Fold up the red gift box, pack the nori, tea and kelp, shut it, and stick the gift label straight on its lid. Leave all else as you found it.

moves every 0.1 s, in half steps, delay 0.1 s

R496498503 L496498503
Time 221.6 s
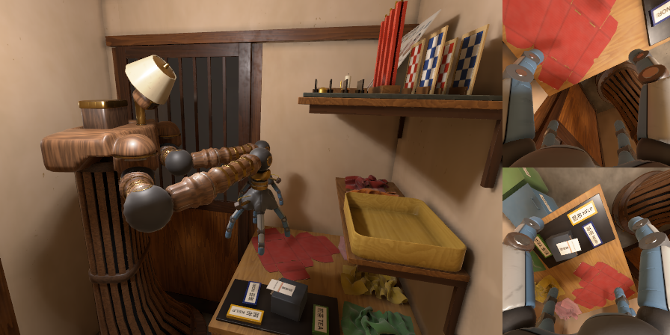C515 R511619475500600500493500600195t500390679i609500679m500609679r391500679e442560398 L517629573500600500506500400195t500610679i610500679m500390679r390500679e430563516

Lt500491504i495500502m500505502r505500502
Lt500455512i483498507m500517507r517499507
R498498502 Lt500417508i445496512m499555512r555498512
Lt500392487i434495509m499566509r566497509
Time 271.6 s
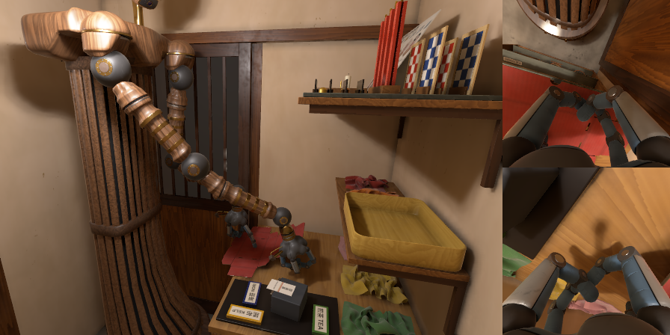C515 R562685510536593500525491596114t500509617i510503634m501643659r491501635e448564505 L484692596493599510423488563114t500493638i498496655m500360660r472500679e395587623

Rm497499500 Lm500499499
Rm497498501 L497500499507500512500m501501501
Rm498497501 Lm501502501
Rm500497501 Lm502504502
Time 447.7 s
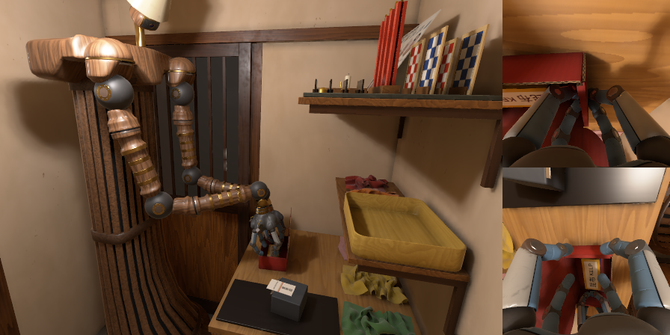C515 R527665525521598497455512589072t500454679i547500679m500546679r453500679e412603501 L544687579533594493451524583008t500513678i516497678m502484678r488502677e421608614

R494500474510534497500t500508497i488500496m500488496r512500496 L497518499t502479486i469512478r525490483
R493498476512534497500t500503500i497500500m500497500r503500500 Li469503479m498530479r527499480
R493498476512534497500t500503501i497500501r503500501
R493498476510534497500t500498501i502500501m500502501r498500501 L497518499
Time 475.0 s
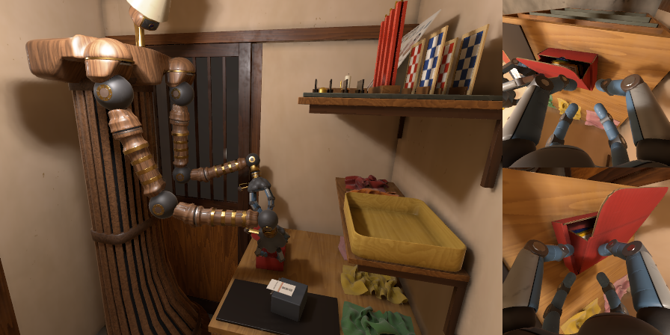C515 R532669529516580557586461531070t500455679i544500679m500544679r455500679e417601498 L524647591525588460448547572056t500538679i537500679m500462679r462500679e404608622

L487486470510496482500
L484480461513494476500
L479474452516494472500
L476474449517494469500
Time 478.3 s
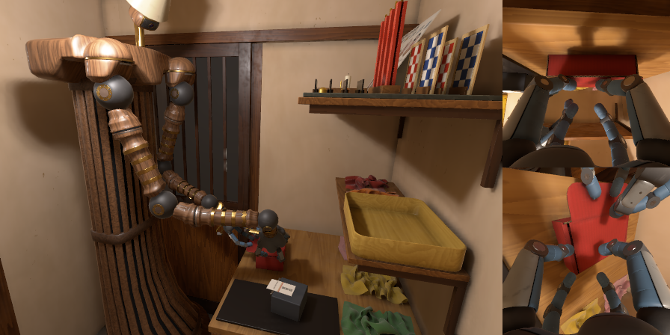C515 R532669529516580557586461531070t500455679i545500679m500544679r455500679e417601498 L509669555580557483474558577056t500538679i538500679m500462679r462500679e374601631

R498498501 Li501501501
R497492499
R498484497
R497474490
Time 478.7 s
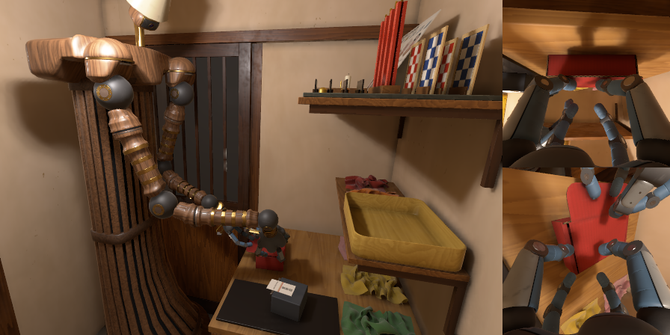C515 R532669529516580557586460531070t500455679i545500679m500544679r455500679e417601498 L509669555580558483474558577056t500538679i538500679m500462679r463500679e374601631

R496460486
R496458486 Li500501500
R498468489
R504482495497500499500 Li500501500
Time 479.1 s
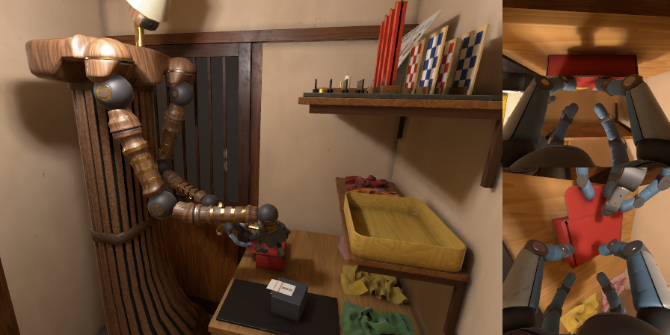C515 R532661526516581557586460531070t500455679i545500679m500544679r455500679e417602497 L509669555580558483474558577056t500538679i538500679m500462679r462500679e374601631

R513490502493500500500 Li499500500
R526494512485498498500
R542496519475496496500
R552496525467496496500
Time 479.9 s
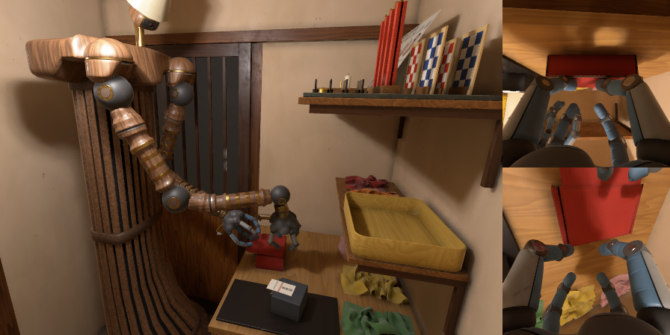C515 R548659531517594530584470546070t500455679i545500679m500544679r455500679e431595501 L509669555580558483474558577055t500538679i537500679m500462679r463500679e374601631

R552522541466496497500
R542538547469498500500
R531550549475500501500
R514552538482500501500
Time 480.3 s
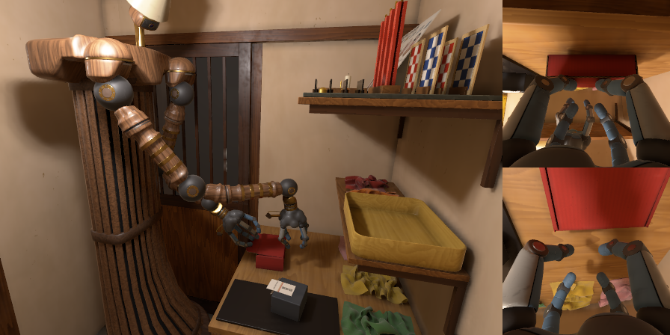C515 R559664538518598505582482555070t500455679i545500679m500544679r455500679e446586509 L509669555580558483474558577055t500538679i538500679m500462679r462500679e374601631

R496544521490500499500
R486536508 L497498499
R484530500
R488520500
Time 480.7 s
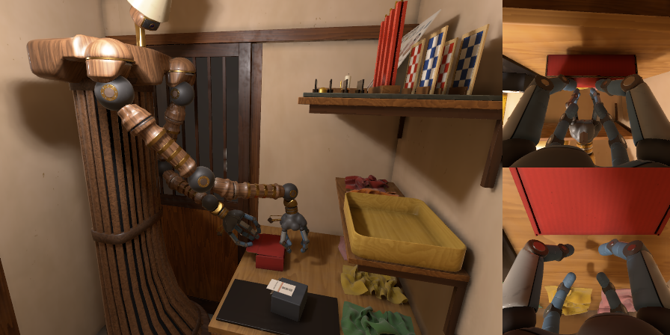C515 R561674544517598496582488556070t500455679i545500679m500544679r455500679e452581515 L509669556580558483474558577055t500538679i538500679m500462679r462500679e374601631

hold
hold
hold
hold
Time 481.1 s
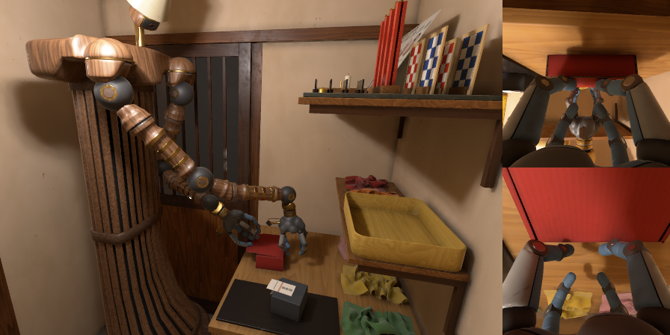C515 R560677544517598497582487556070t500455679i545500679m500544679r455500679e451581515 L509669556580558483474558577055t500538679i538500679m500462679r463500679e374601631

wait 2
R498498497
L498500497
R496498498 Lt500500501
hold
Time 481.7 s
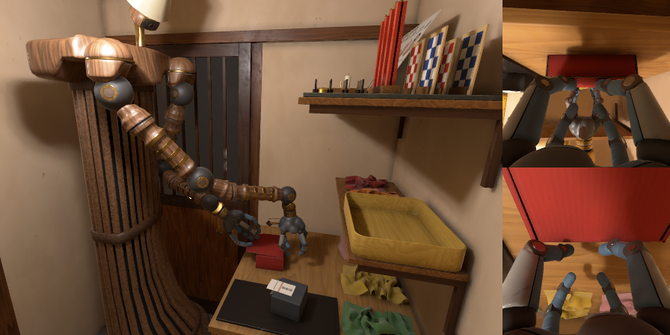C515 R560677543517598497582487556070t500455679i545500679m500544679r455500679e451581515 L509669555580558483474558577055t500538679i538500679m500462679r463500679e374601631

hold
L495506499502500508500t500501500
L491514501502498515500
L495522499503498512500
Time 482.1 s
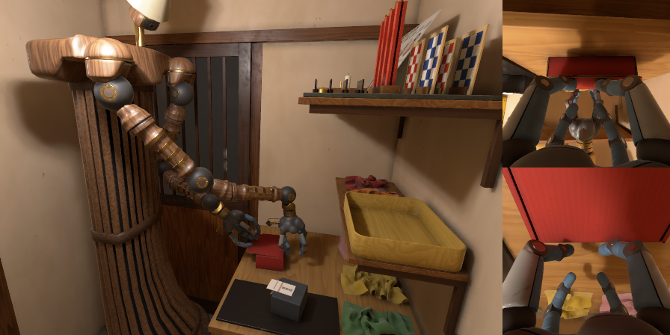C515 R559677543517598497582487556070t500455679i545500679m500544679r455500679e451581515 L509670555578561484472556578055t500537679i538500679m500462679r463500679e375601631

L501528497501500506500
L509528495t500503501
L515526494
L519524493t500504502
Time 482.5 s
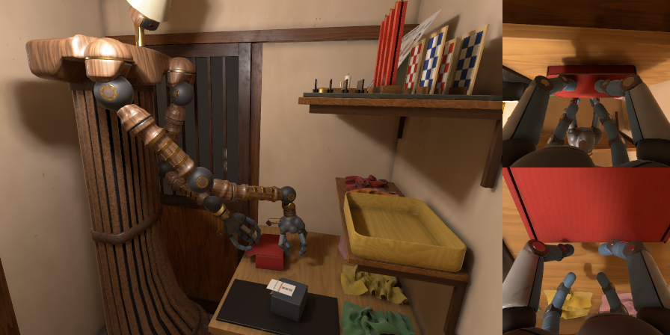C515 R559677543517598497582487556070t500455679i545500679m500544679r455500679e451581515 L510675555575564485469554578053t500536678i537500679m500462679r462500679e378602630

L520518495t500505502
L512512497
Lt500506502
Li502501501
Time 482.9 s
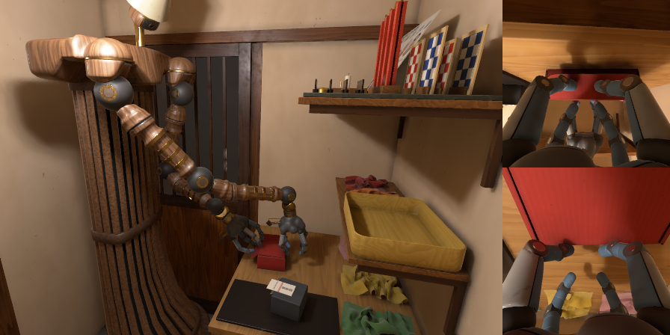C515 R560677543518598497582487556070t500455679i544501678m500544679r455500679e451581515 L513678554575564485469554578053t500535678i537500678m500462679r462500679e382604628

Lt500507503
Ri502498501 L502502499t500509503i505501501m500497500r497500500
Ri502497501 L500494500t500516502i512501501m500492500r491500500
L497482502t500524501i519500500m500486500r486500500
Ri503497501 L495472503t500529500i519500499m500483500r483500500
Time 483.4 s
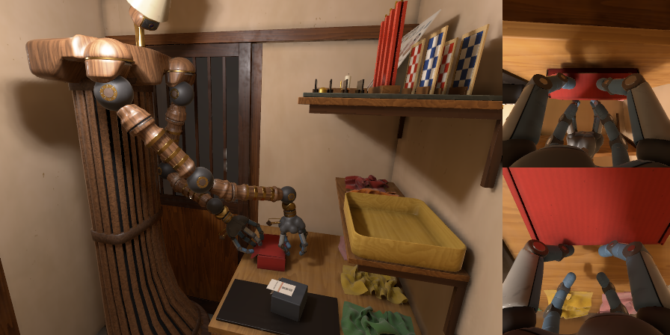C515 R560677543517598497582487556069t500455679i543501679m500544679r455500679e451581515 L512677554575565485469554578066t500544679i544501679m500458679r457500679e382604628

Ri503497501 L497466502t500529498i515499499m500483500r483500500
Ri503496501 L500460500t500521498
Ri504496501 L503456498
L505454497t500502500i501500500
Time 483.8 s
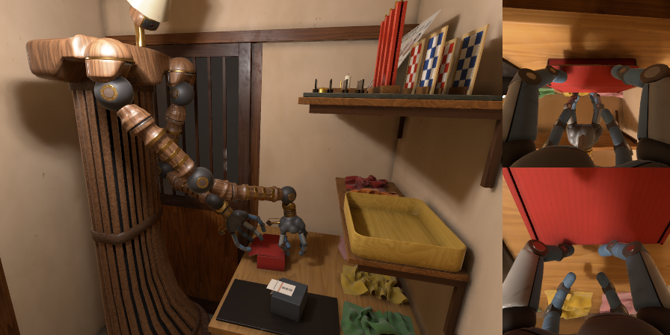C515 R560677543517598497582487556069t500455679i544500679m500544679r455500679e451581515 L512669555575564485469555578117t500576677i562500679m500440679r439500679e380603629

L505454497t500496500
L502452499t500493501
L497448499t500491501
L490448499502500499500t500491501
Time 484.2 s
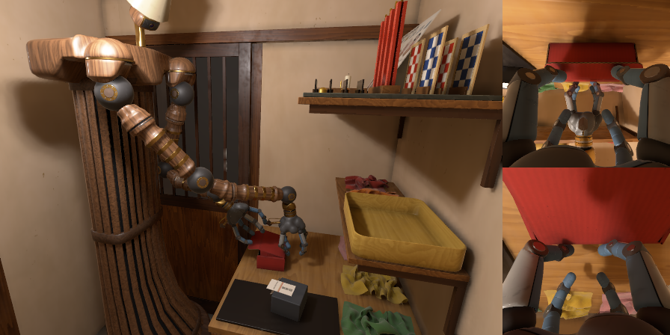C515 R560677543517598497582487556069t500455679i544500679m500544679r455500679e451581515 L513659555575564485469554578114t500572678i562500679m500439679r438500679e380603630

Ri504498500 L483450499504500495500t500492501
L466458502508500490500t500494500
L449472505512500486500
L448496503511500487500
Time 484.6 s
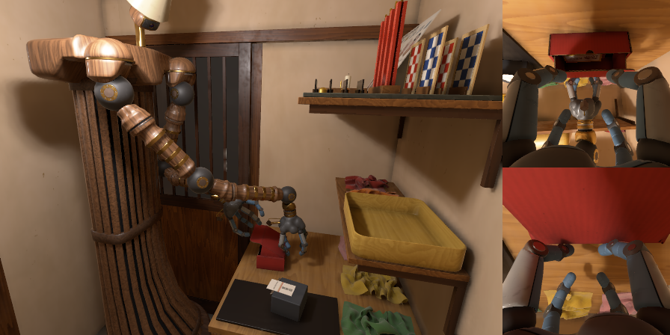C515 R560677543517598497582487556069t500455679i545499678m500544679r455500679e451581515 L509650555577563487471553580105t500564679i562500679m500439679r438500679e376601632

L455520503507500489500t500499500
Ri502499501 L470528501
L484526500
L493516500502500499500
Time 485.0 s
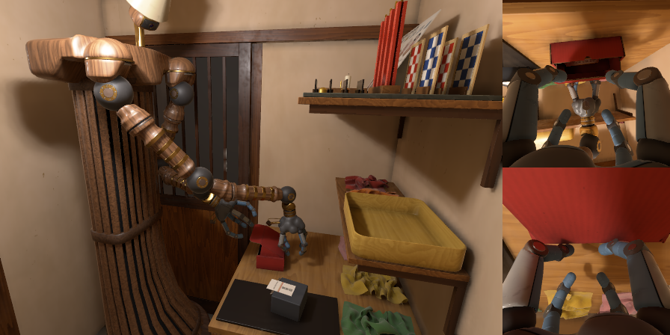C515 R559677543517598497582487556069t500455679i546499678m500544679r455500679e451581515 L500652556581557490475550583103t500562679i562500679m500439679r438500679e369598635

hold
Ri501500501 L497500499500500500500
hold
Ri500500501 L500498500
L511492496
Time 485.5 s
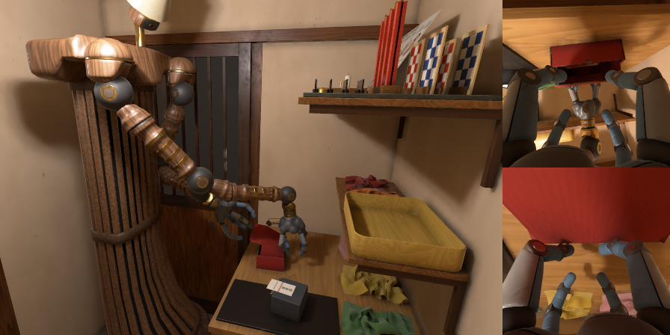C515 R559677543517598497582487556069t500455679i546499679m500544679r455500679e451581515 L500654556582557490475550583103t500562679i562500679m500439679r438500679e368598635

L524488493
L532488490500498500500
L533490489
Ri500500499 L530496492
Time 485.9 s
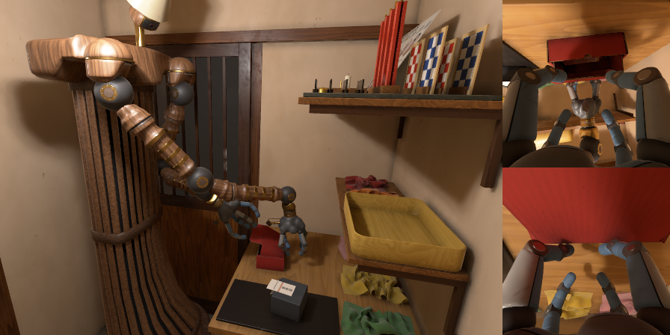C515 R559677543517598497582487556069t500455679i546500680m500544679r455500679e451581515 L506652555582557491474550583103t500562679i562500679m500439679r438500679e372600633

L522502494
L514504496
L512504497
Ri501499500
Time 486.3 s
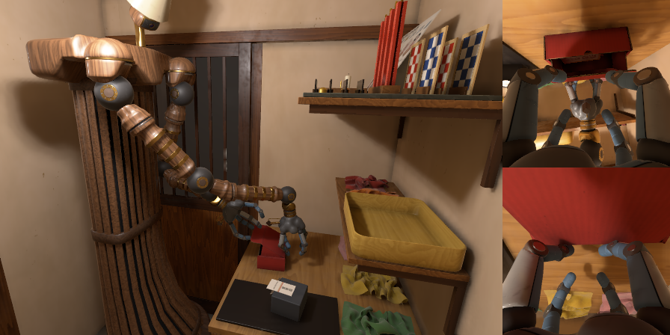C515 R559677543517598497582487556069t500455679i544501678m500544679r455500679e451581515 L510653554581557491474550583103t500562679i562500678m500439679r438500679e376602630

hold
Ri502498501
Li499500501
L502502499t500500501
L503510498
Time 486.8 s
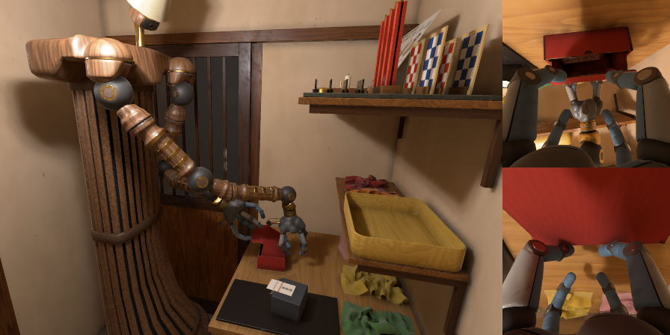C515 R560677543517598497582487556069t500456679i544501679m500544679r455500679e451581515 L511653554581558491474550583103t500562679i562500679m500439679r438500679e377602630

Ri503497501 L508518498i499499500
L512522497t500499500
Rt500499500 L514524496
L519524496
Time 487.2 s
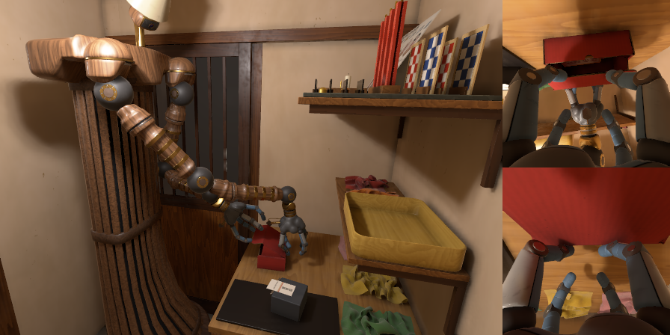C515 R560677543518598497582487556069t500456679i543501679m500544679r455500679e451581515 L512656553581558491474549583104t500563679i562501679m500439679r438500679e379603629

Ri504496501 L523522496
Rt500498500 L525520495500500500500
L524520497498500504500t500498500
Ri505496501 L528518497494500510500i498498500
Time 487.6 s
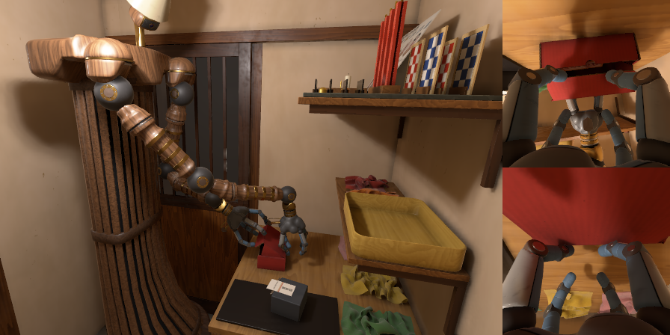C515 R560677543517598497582487556069t500455679i543501679m500544679r455500679e451581515 L516662552581558492473549583104t500562679i562501679m500439679r438500679e383604627

L531518498495500519500i498498500
L531516498495498526500
Ri505496501 L530512499493498532500
L521508497495500531500
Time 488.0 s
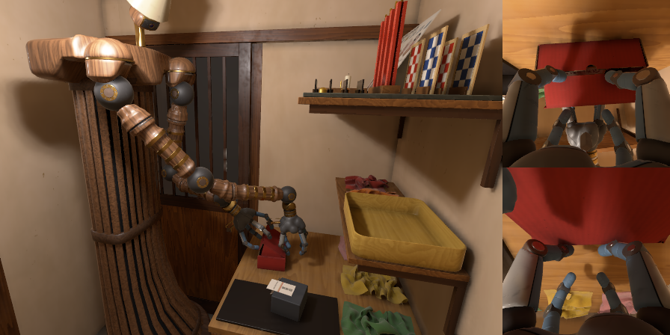C515 R560677543517598497582487556070t500455679i544500679m500544679r455500679e451581515 L522666552572568491465548581102t500561679i562500679m500439679r438500679e390606624

Ri505496501 L517506497498502527500t500500499
Rt500500501 L508504498499502517500
Rt500501500 Li498499499
L499498498
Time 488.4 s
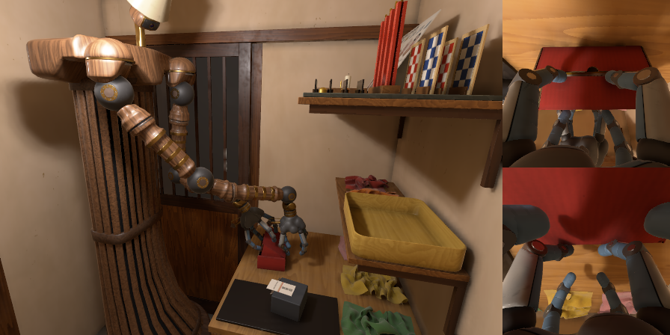C515 R560677543517598497582487556070t500455679i544500679m500544679r455500679e451581515 L526669552559580490457542580103t500561679i562500679m500439679r438500679e399607620

Ri505497501 Lt500501500
Lt500501501
Lm500508501r507500502
Ri506496501 Lt500500501m500506502r505500502
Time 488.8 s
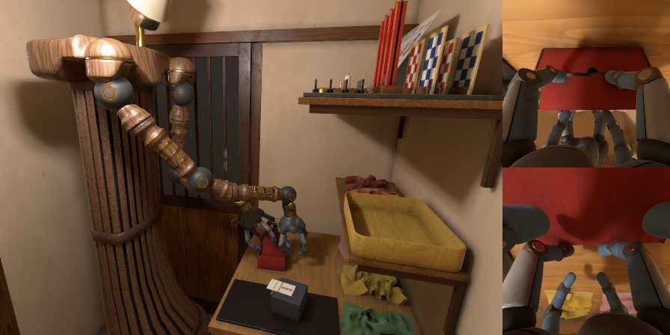C515 R560677543517598497582487555069t500455679i544500679m500544679r455500679e451581515 L525669552557581489457541580103t500562678i562500679m500439679r438500679e400608620

Lm500506502r506500502
Lm500508500r508500500
Lm500509500r509500500
Lm500510499r509500499
